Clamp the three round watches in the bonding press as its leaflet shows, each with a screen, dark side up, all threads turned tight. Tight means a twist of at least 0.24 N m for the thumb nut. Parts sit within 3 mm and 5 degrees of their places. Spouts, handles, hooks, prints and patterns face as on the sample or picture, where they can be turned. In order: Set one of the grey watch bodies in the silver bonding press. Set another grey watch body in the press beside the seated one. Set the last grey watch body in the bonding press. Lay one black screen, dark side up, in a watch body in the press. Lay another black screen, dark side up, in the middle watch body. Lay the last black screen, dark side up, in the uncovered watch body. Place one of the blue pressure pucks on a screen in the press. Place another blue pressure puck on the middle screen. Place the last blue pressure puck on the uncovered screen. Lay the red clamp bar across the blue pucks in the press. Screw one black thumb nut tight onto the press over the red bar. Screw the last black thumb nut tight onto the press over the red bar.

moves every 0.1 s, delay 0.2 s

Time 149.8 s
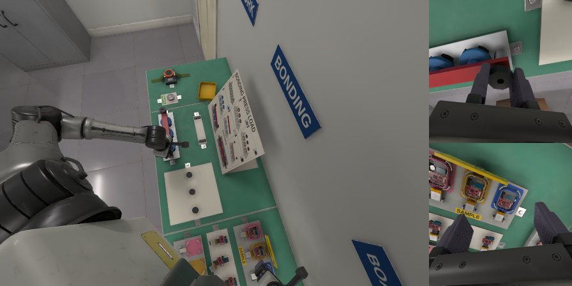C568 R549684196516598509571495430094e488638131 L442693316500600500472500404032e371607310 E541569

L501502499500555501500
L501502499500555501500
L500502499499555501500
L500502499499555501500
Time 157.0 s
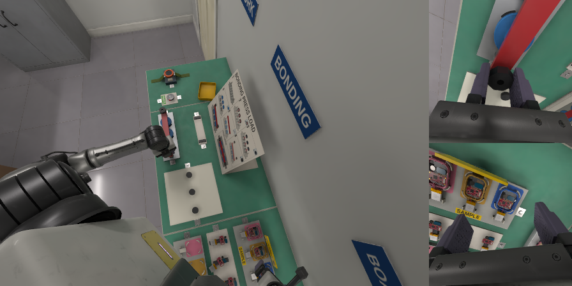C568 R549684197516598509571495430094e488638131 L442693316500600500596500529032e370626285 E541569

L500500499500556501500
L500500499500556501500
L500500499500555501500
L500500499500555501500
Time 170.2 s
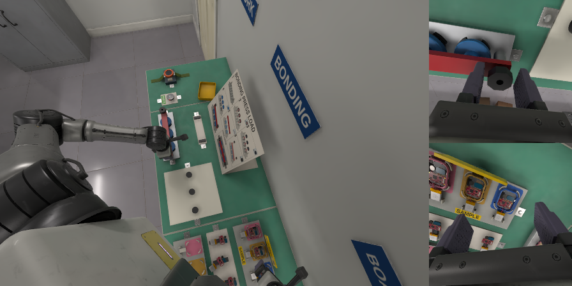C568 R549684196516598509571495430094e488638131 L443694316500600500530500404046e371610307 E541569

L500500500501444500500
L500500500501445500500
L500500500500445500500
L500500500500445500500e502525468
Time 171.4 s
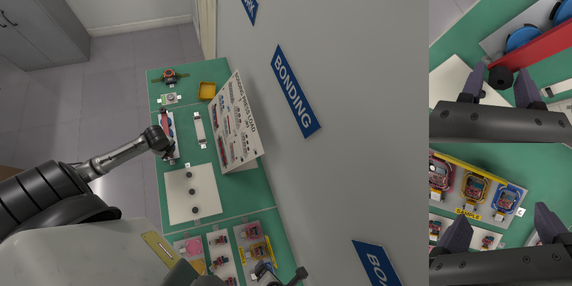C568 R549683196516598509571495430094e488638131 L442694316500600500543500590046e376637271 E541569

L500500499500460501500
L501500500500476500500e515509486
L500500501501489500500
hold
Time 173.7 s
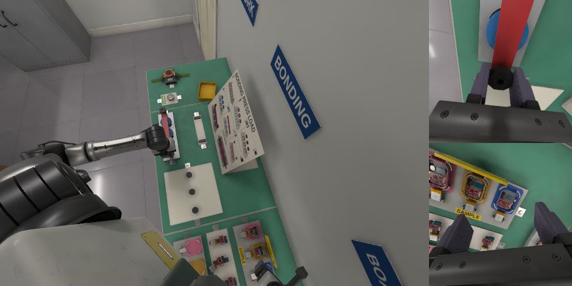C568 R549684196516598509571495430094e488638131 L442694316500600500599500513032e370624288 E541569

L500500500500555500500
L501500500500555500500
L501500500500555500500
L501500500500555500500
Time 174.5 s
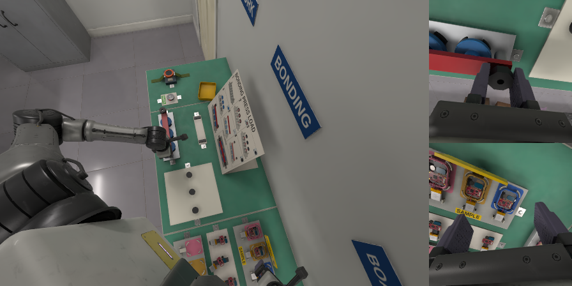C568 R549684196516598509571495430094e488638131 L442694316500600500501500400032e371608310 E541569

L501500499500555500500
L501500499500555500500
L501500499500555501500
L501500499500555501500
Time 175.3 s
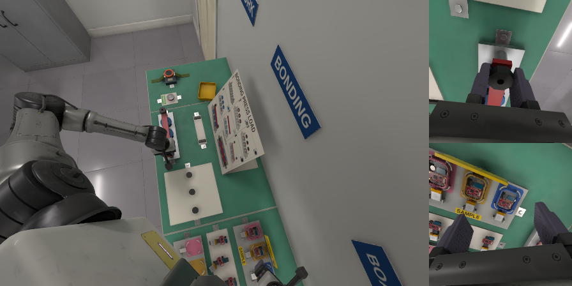C568 R549684196516598509571495430094e488638131 L443694316500600500400500500032e375602317 E541569

L500500499500555501500
L500500499500555501500
L500500499500552501514
L500500499500540501500
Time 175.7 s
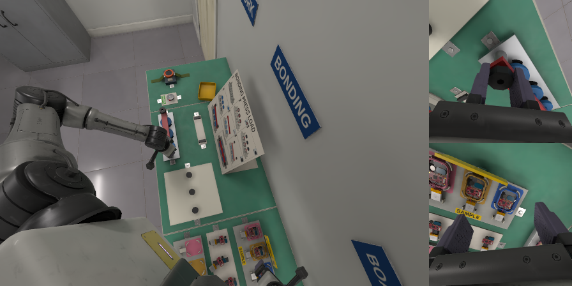C568 R549684196516598509571495430094e488638131 L443694316500600500423500564032e376601319 E541569

L500500499500524500500
L500500499500511500500
hold
hold
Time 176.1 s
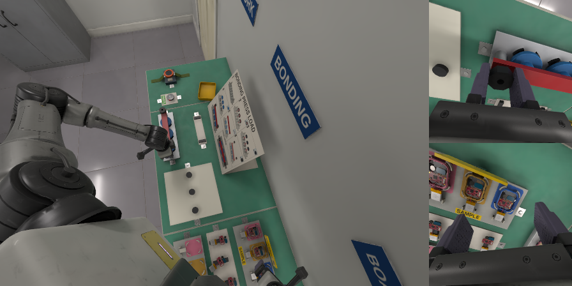C568 R549684196516598509571495430094e488638131 L443694316500600500473500596036e377599321 E541569

L500500501
hold
hold
L500500500500488500500
L500500500500474500500
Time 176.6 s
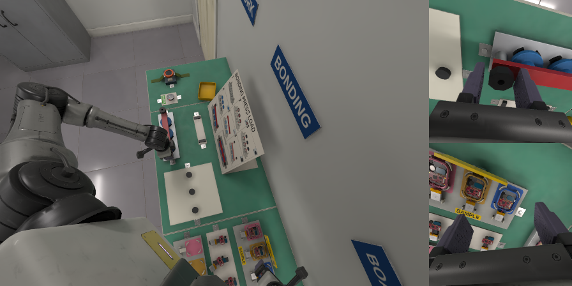C568 R549684196516598509571495430094e488638131 L442694316500600500474500596046e377599321 E541569

L500500500500460501500
L500500500500451501500
L500500500500446500500
L500500500501445500500
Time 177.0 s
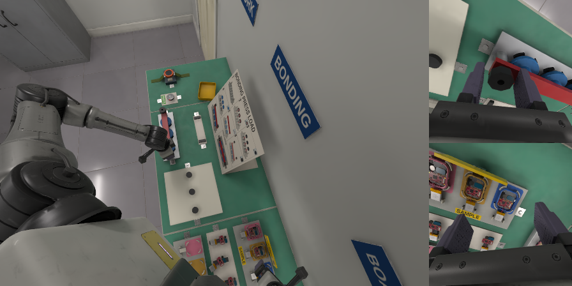C568 R549684196516598509571495430094e488638131 L442694316500600500444500583046e377600320 E541569

L500500500501445500500
L500500500500445500500
L500500500500445500500
L500500500500445500500
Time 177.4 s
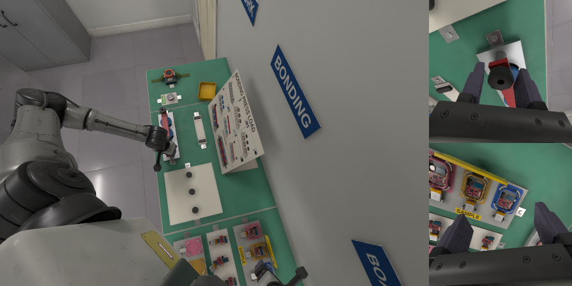C568 R549684196516598509571495430094e488638131 L443694316500600500400500509046e375602317 E541569

L500500499500445500500e495508490
L500500500500445500500
L500501500500445500500
L500500500501445500500
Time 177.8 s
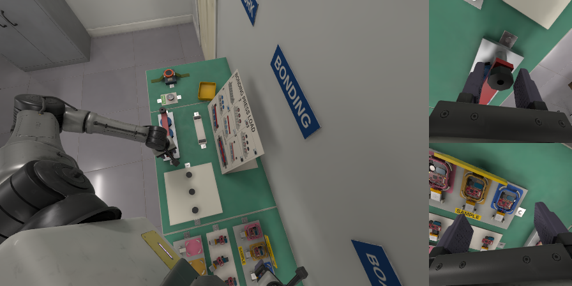C568 R549684196516598509571495430094e488638131 L443694316500600500418500443046e373604314 E541569

L500500500501444500500
L500500500500444500500
L500500500500445500500
L500500500500445500500
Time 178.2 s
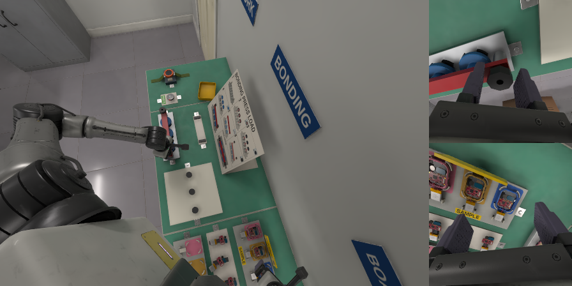C568 R549684196516598509571495430094e488638131 L442694316500600500494500400046e371609309 E541569

L500500500500445500500
L500500500500445500500
L500500500500445500500e497519476
L500501500500445500500
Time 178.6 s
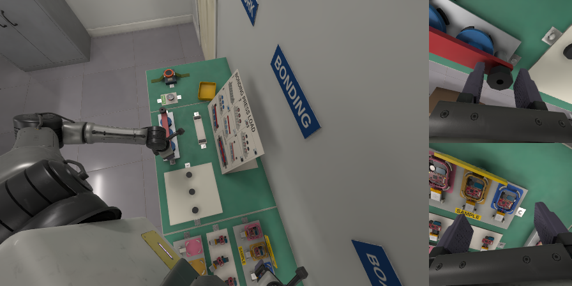C568 R549684196516598509571495430094e488638131 L442694316500600500559500420046e370612304 E541569

L500501499500445501500
L500500500500445501500
L501500500501445500500
L500500500501445500500
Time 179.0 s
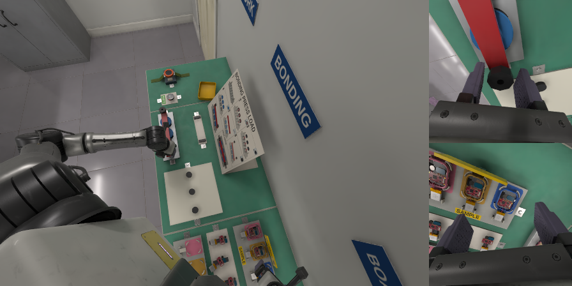C568 R549683196516598509571495430094e488638131 L442694316499600499600501496046e369623291 E541569

L500500500500446500500
L500500500500445500500
L500500500501445501500e518526462
L501500500501445501500
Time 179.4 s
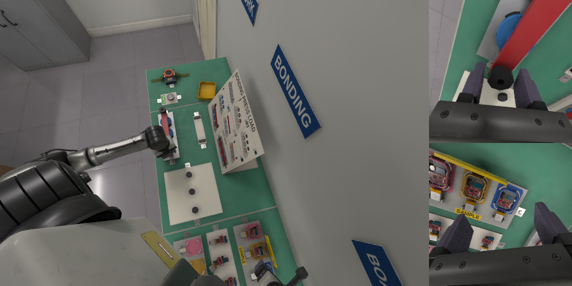C568 R549683196516598509571495430094e488638131 L442694316500600499573500569046e374634275 E541569

L501500500501445500500
L500501500500448500481e528523465
L500501500500461500500
L500500501500476500500
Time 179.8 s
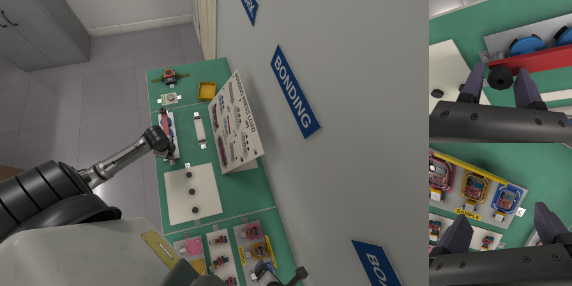C568 R549684196516598509571495430094e488638131 L443694316500600500511500599046e381642263 E541569

L500499500501489500500
hold
hold
hold
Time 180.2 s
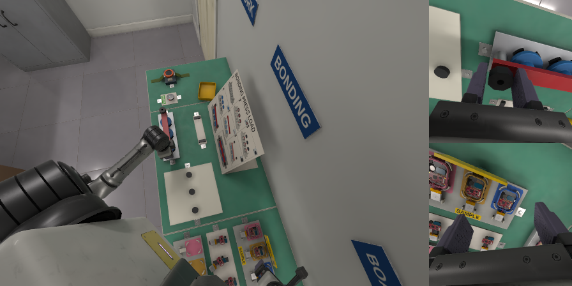C568 R549684196516598509571495430094e488638131 L442694316500600500470500595033e388647255 E541569

hold
L500500499500500501493
L500500499500500501504
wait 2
L500500499500513500500
L500500499500527500500e481488520
L500500499500542500500
L500500499500552500500
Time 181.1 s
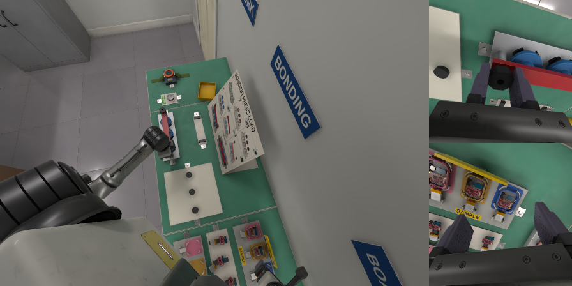C568 R549684196516598509571495430094e488638131 L442694316500600500476500597032e387646256 E541569

L500500499500557501500e473473541
L500500499500555501500
L500500499499542501500
L500500499499528501500
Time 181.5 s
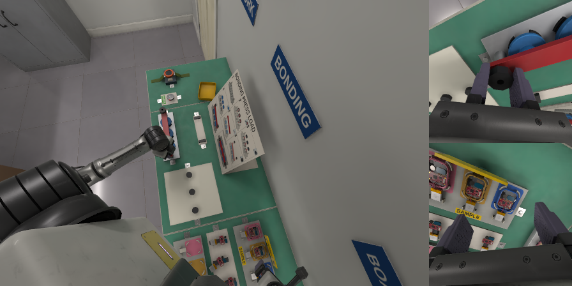C568 R549684196516598509571495430094e488638131 L443694316500600500552500586032e374634274 E541569

L500500499500520501500
L500500499500519501500
L500500499500519501500
L500500499500521501500
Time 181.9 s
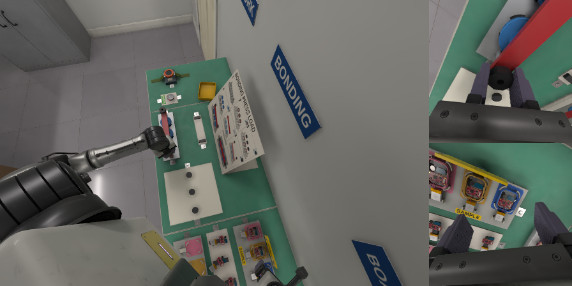C568 R549684196516598509571495430094e488638131 L442694316500600500580500560032e372630279 E541569

L500500499500533501500
L500500499500545501500
L500500499500540501500
L500500500500528501500
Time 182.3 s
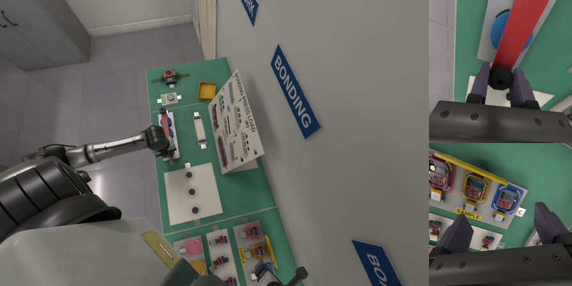C568 R549684196516598509571495430094e488638131 L442694316500600500598500520032e369623289 E541569

L500500500500520501500
L500500499500518501500
L500500499500519501500
L500500499500521501500
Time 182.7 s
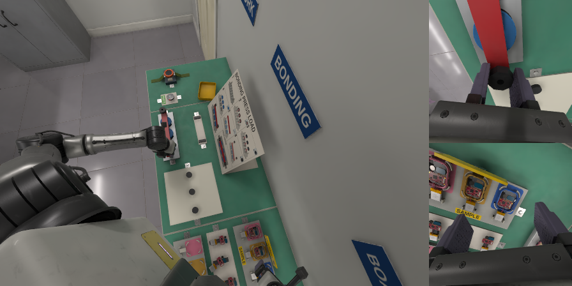C568 R549684196516598509571495430094e488638131 L442694316500600500598500480032e369619295 E541569

L500500500500534501500
L500500500500548501500
L500500500500555501500
L500500500500554501500
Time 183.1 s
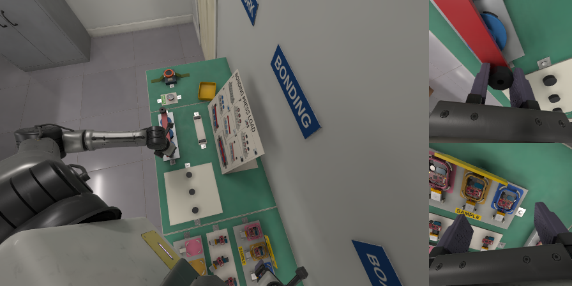C568 R549684196516598509571495430094e488638131 L442694316500600500581500442032e370614301 E541569

L500500500500541501500
L500500499500528501500
L500500499500520501500
L500500499500519501500
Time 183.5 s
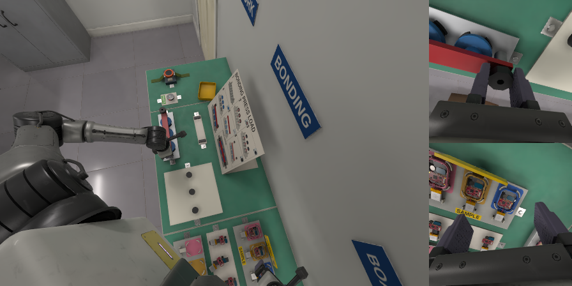C568 R549684196516598509571495430094e488638131 L442694316500600500527500404032e371610307 E541569

L500500500500519501500
L500500500500521501500
L500500500500533500500
L500500499500548500500
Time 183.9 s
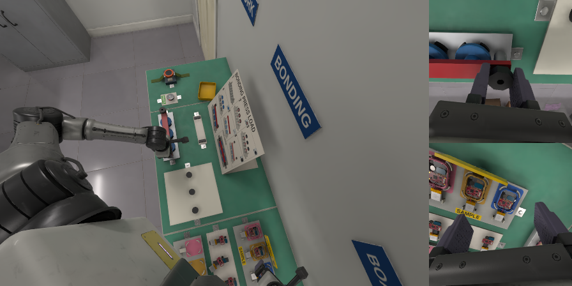C568 R549684196516598509571495430094e488638131 L442694316500600500503500400032e371609309 E541569

L500500499500555501500
L500500499500557500500
L500500499500557500500
L500500499500556500500
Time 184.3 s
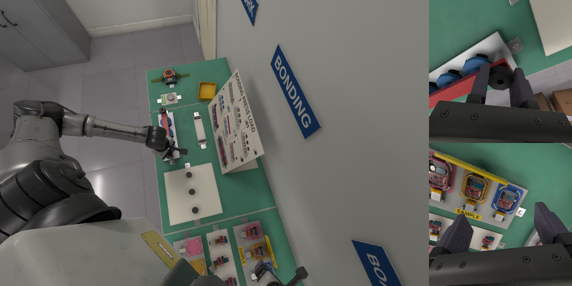C568 R549684196516598509571495430094e488638131 L442694316500600500445500417032e373606313 E541569

L500500499500551500500
L500500499500544500500
L500500499500535500500
L500500499500527500500
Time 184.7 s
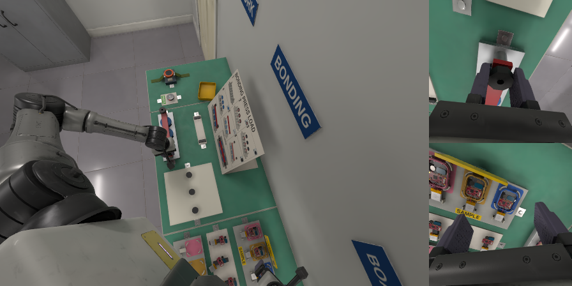C568 R549684196516598509571495430094e488638131 L442694316500600500402500480032e374603316 E541569

L500500499500518500500
L500500499500512500500
L500500500500498500500
hold
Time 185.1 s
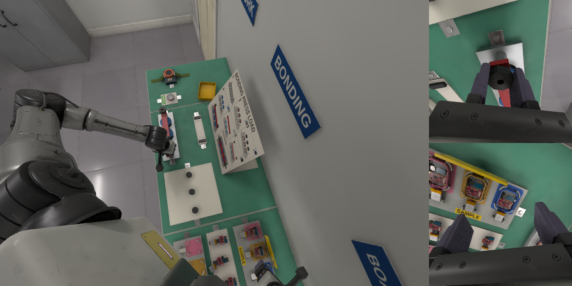C568 R549684196516598509571495430094e488638131 L442694316500600500402500520032e375602317 E541569

hold
hold
hold
L500500499500504500492
L500500500500510500500
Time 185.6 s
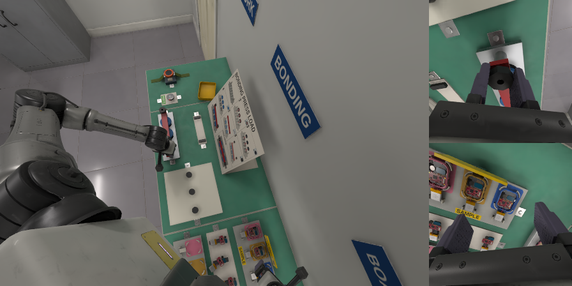C568 R549684196516598509571495430094e488638131 L442694316500600500402500519032e375602318 E541569

L500500499500512500500
L500500500500511500500
hold
hold
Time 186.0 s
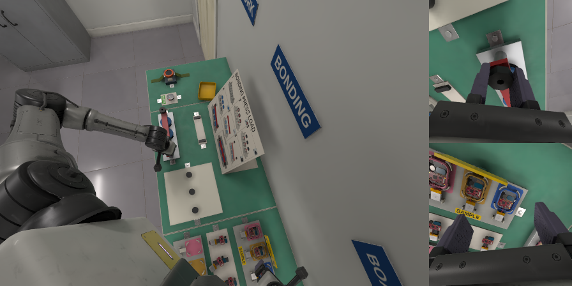C568 R549684196516598509571495430094e488638131 L442694316500600500404500527032e375602318 E541569

L500500500500503500500
hold
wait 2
L500500500500502500514
hold
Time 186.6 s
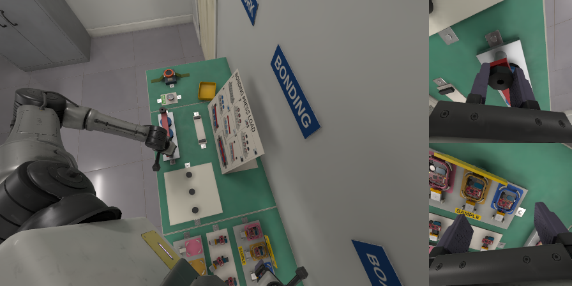C568 R549684196516598509571495430094e488638131 L442694316500600500405500532032e375601318 E541569

hold
hold
hold
hold
hold
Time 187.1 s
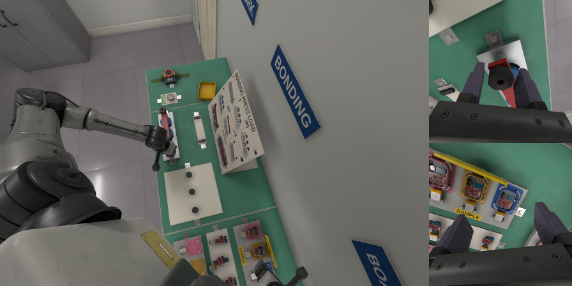C568 R549684196516598509571495430094e488638131 L442694316500600500406500533046e375601318 E541569

hold
L500490499500500500534
L499478499
L492464495
L484458489
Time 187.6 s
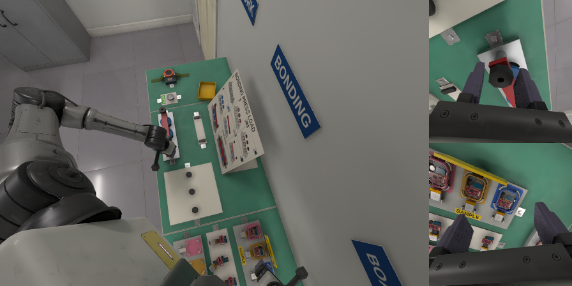C568 R549683196516598509571495430094e488638131 L442690316500600500406500534046e374598319 E541569

L473464480
L467475476
L470485478
L479491485
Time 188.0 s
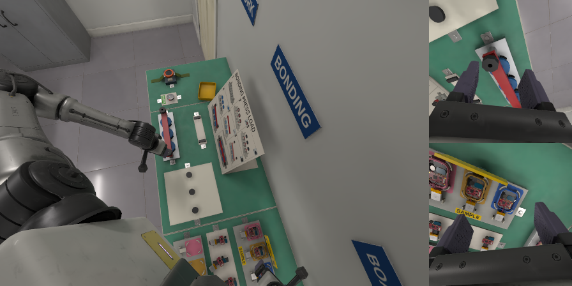C568 R549684196516598509571495430094e488638131 L435677311500600500406500534066e369585319 E541569

L490496492
hold
hold
hold
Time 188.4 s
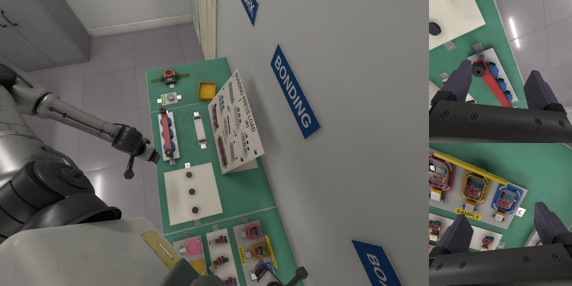C568 R549684196516598509571495430094e488638131 L427673305500600500406500534080e366574319 E541569

hold
hold
hold
hold
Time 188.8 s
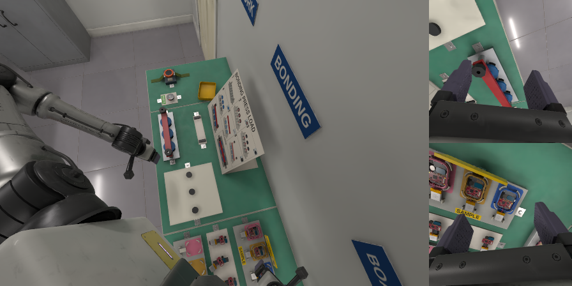C568 R549684196516598509571495430094e488638131 L427673305500600500406500533080e366574319 E541569

hold
hold
hold
hold
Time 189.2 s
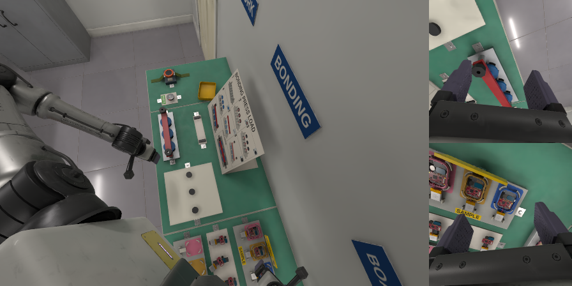C568 R549684196516598509571495430094e488638131 L427673305500600500406500533080e366574319 E541569

done
